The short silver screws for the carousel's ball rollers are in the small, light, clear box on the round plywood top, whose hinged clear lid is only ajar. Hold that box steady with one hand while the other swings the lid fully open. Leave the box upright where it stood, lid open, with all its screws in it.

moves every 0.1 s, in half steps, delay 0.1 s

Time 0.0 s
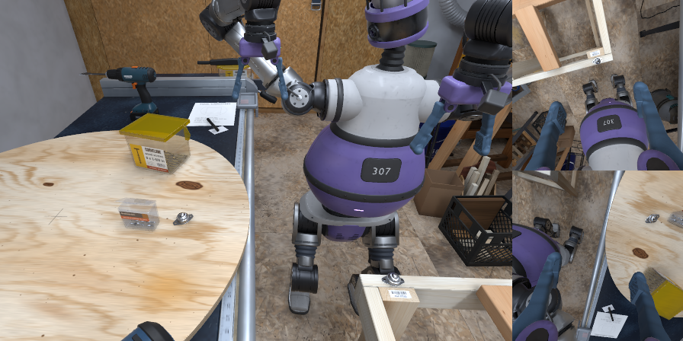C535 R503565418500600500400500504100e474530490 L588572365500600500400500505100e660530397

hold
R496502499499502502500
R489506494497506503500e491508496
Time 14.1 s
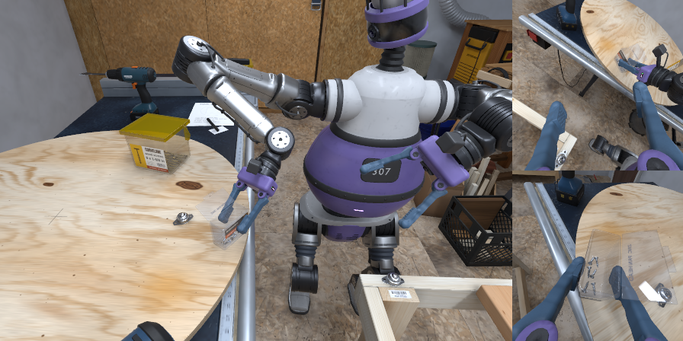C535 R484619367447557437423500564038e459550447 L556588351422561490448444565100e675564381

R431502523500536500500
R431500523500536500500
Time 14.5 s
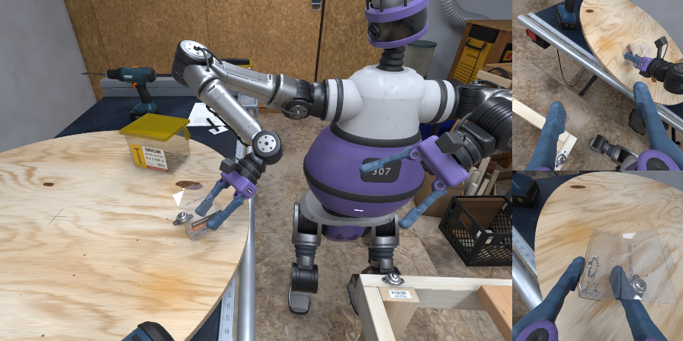C535 R467620372431558456447501585038e457554451 L556588351422561490448444565100e675564381

R431502523499534502500
R431500523499536502500
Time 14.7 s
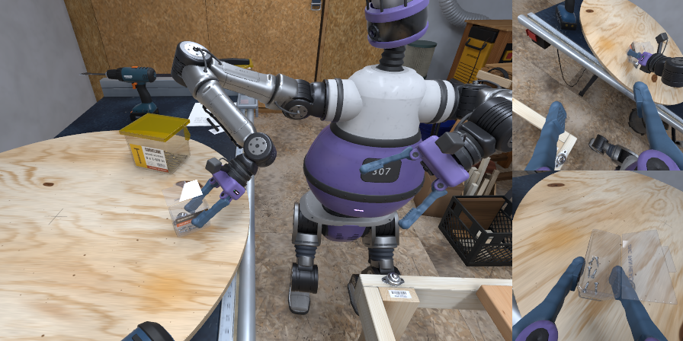C535 R461620374427558463455500589038e457554452 L556588351422561490448444565100e675564381

R433500524500536500500e494512504
R433500524500536500500e494512504
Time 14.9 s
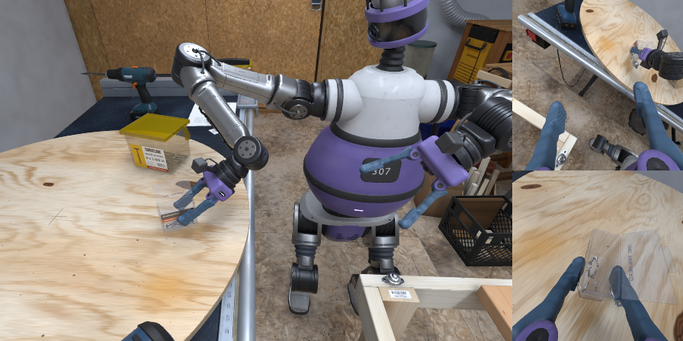C535 R453620377422557473468500595038e456555452 L556588351422561490448444565100e675564381

R433500524500536500500e496512500
R435502524500534500500e498508499
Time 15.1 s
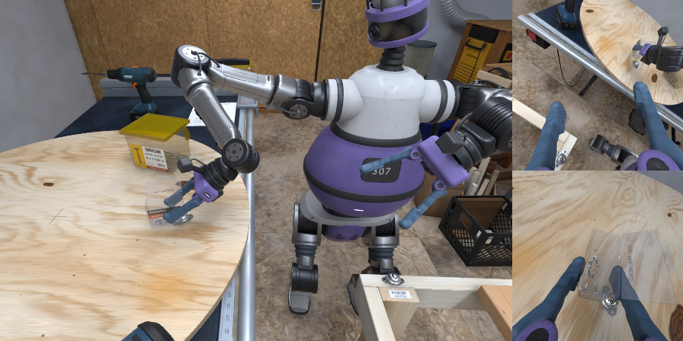C535 R444620380419558487485500599038e455557453 L556588351422561490448444565100e675564381

R435506524500534500500e500506494
R438512521501534503500e499508485
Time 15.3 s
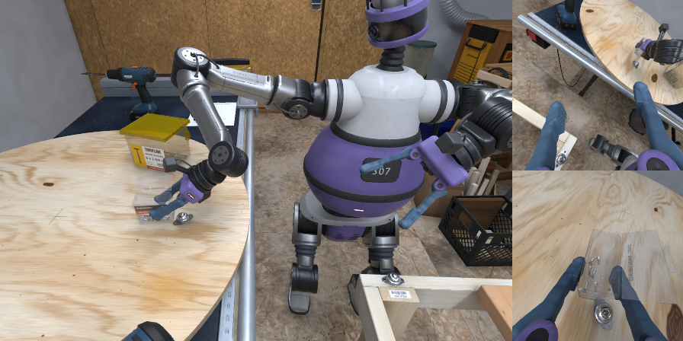C535 R438620382419558495494500600038e455558453 L556588351422561490448444565100e675564381

R453526516500526500500e502508479
R470540510500516500500e502508479
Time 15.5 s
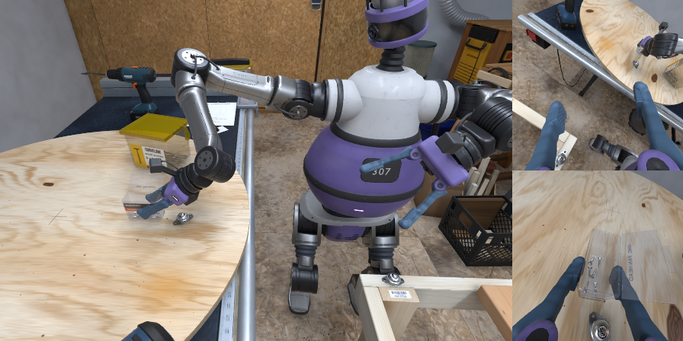C535 R431621384418557506508500600038e455559451 L556588351422561490448444565100e675564381

R487536506500508500500
R497526501
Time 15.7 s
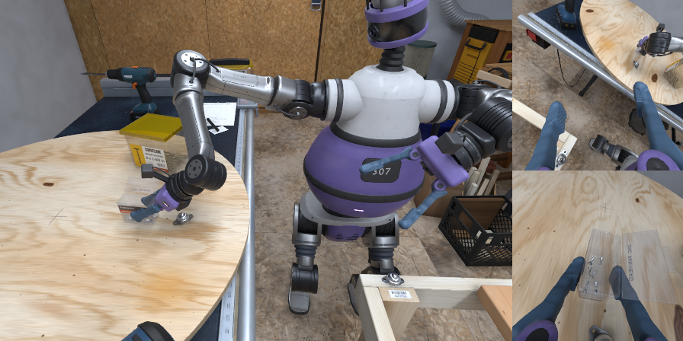C535 R428626386419558512515500599038e455559449 L556588351422562490448444565100e675564381

R500516500 L500500500
R500508500
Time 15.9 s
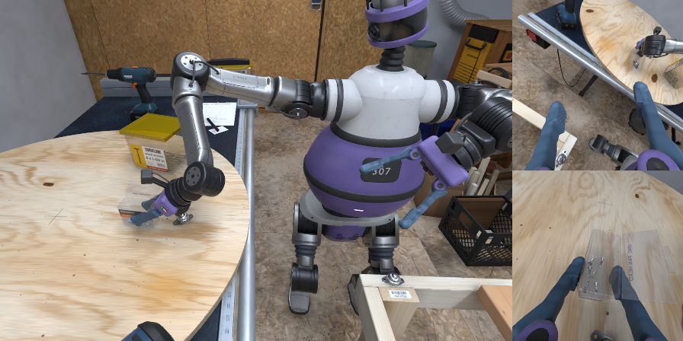C535 R427629386419558513516500599038e455560448 L556588351422562490448444565100e675564381

R500504500
hold
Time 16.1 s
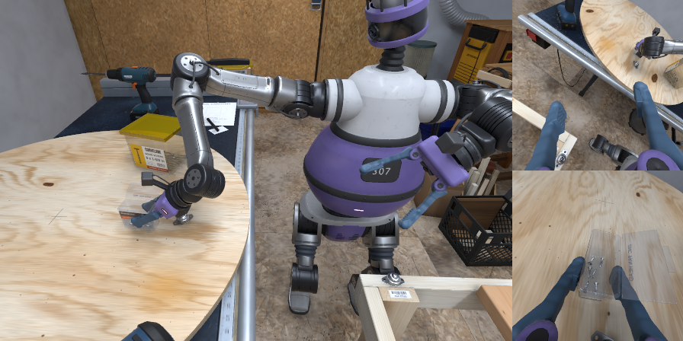C535 R427630386419558513516500599038e455560447 L556588351422561490448444565100e675564381

hold
R500500500500500500537
hold
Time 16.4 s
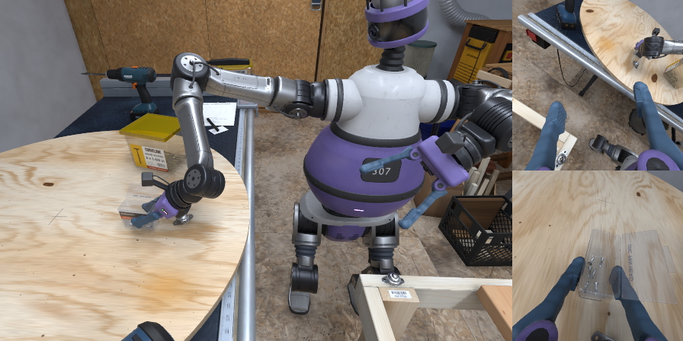C535 R427630386419558513516500599038e455560447 L556588351422561490448444565100e675564381

hold
hold
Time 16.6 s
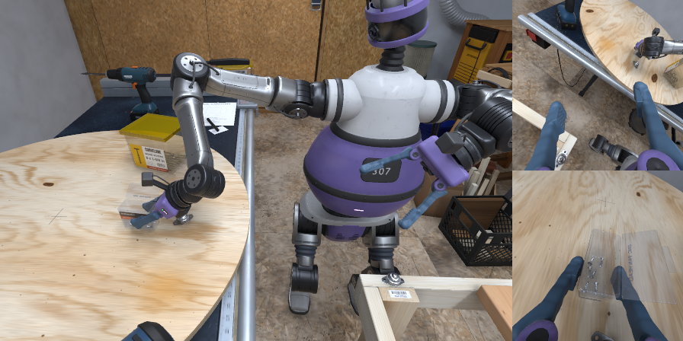C535 R427630386419558513516500599053e455560447 L556588351422561490448444565100e675564381

hold
hold
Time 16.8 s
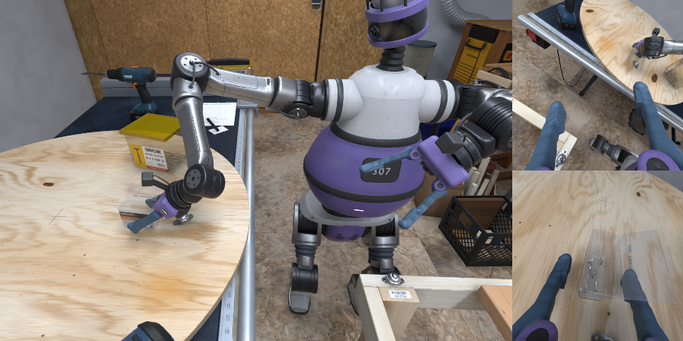C535 R427630386419558513516500599075e455560447 L556588351422561490448444565100e675564381

R504498500500500500510
R514492497
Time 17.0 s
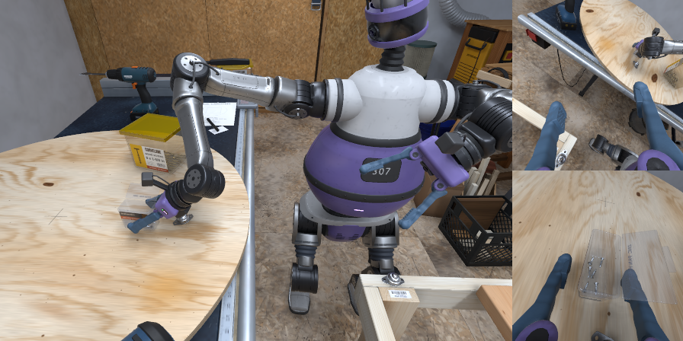C535 R427630386419558513516500599080e455560447 L556588351422561490448444565100e675564381

R530482494500500500505
R546470492
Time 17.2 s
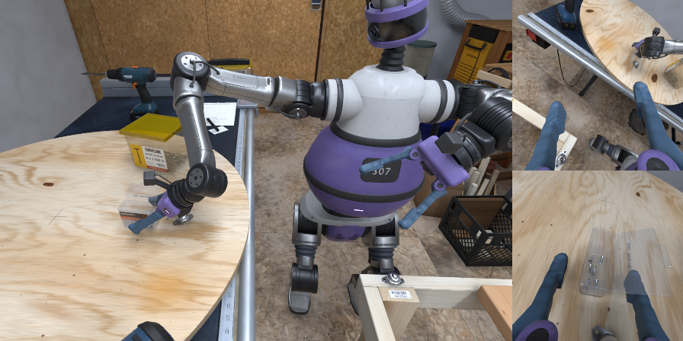C535 R430629385419558513516500599090e456560447 L556588351422562490448444565100e675564381

R555460491500500500505
R555454491
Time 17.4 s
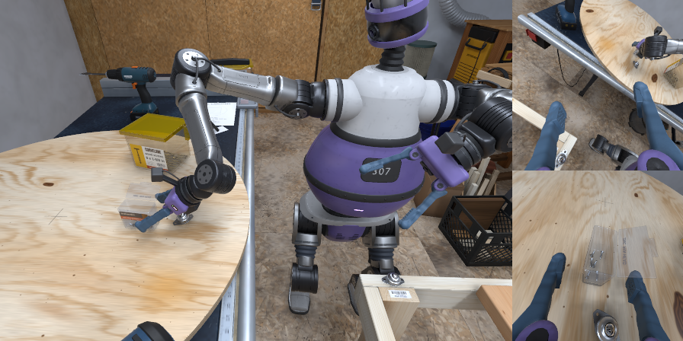C535 R435625385419558513516500599095e457557446 L556588351422562490448444565100e675564381

R548448493500500500505
R539438493e519460496
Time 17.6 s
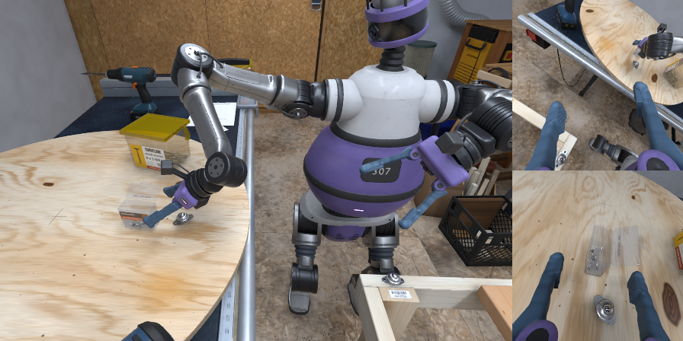C535 R441620384419558512515500599099e458554444 L556588351422561490448444565100e675564381

R530432494e529444496
R527432497e537436499
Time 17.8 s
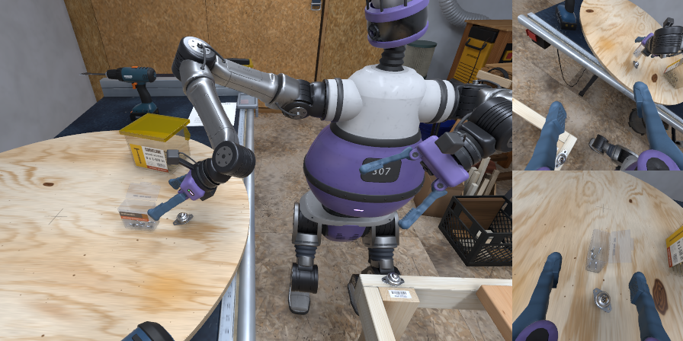C535 R446611383419558512515501599100e462546444 L556588351422562490448444565100e675564381

R522444498e528454500
R514462497
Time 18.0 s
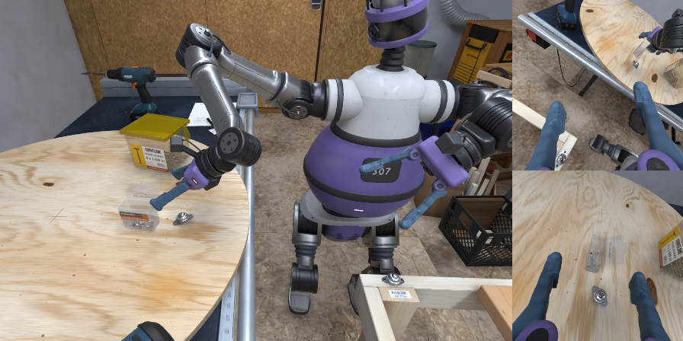C535 R448605383419557512515500599100e464543444 L556588351422561490448444565100e675564381

R507482498
R503494499
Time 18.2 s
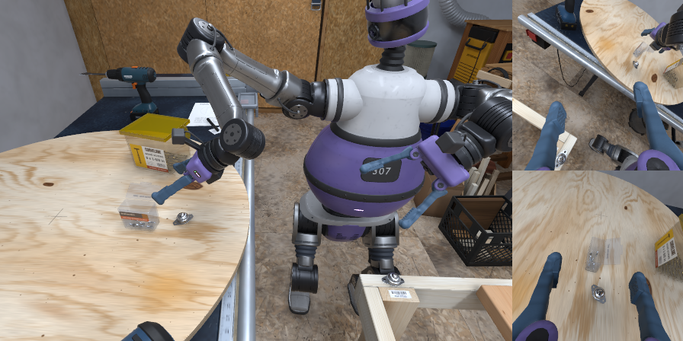C535 R449602382419558512516500599100e466540444 L556588351422562490448444565100e675564381

R500498500
hold
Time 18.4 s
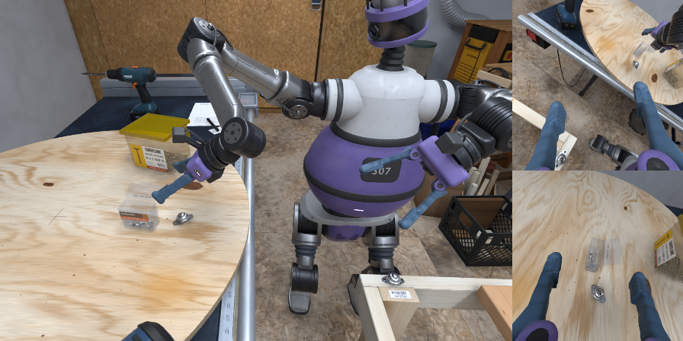C535 R450601382419558513516500599100e466539444 L556588351422561490448444565100e675564381

hold
hold
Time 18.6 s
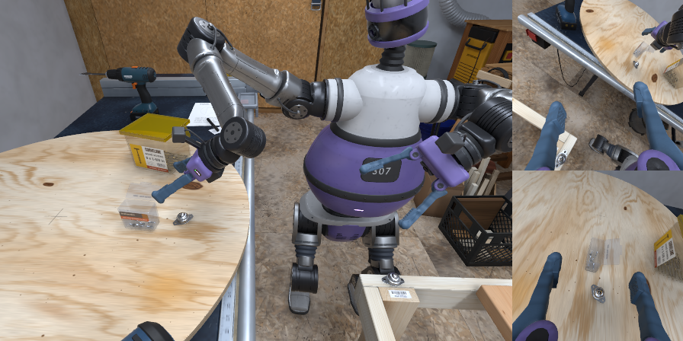C535 R449601382419558513516500599100e466539444 L556588351422561490448444565100e675564381

hold
hold
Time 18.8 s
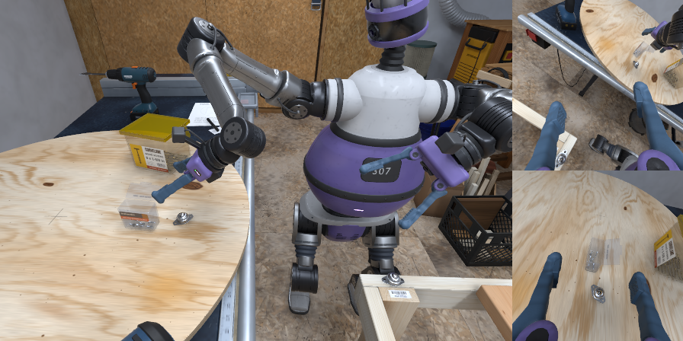C535 R449601382419558513516500599100e466539444 L556588351422561490448444565100e675564381

hold
hold
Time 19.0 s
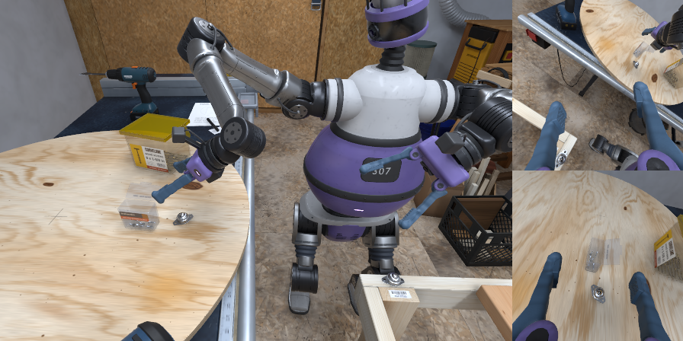C535 R449601382419558513516500599100e466539444 L556588351422561490448444565100e675564381

hold
hold
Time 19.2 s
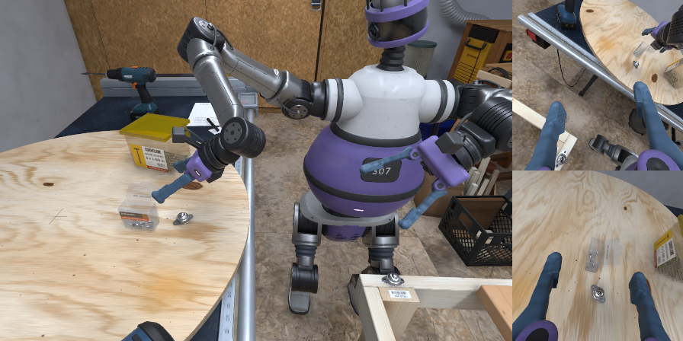C535 R449601382419558513516500599100e466539444 L556588351422561490448444565100e675564381

done
